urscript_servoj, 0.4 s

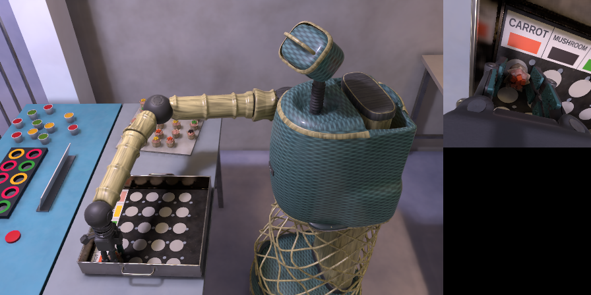R joints 97 7 76 75 100 79 -100, 817 165 35, 0 0 -100, -24 -97 -1, 48. Torso joints 547. Base. Camera 530 1080 1261, -10 -75 -65, -98 18 -5
servoj([1.6873, 0.1270, 1.3300, 1.3025, 1.7449, 1.3804, -1.7538])
rq_move(145)
set_torso([0.547])
set_base([0.000, 0.000, 0.0000])

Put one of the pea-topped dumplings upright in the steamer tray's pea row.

servoj([1.7475, 0.1578, 1.3637, 1.3309, 1.7842, 1.4352, -1.7581])
rq_move(146)
set_base([0.000, 0.000, -0.0003])
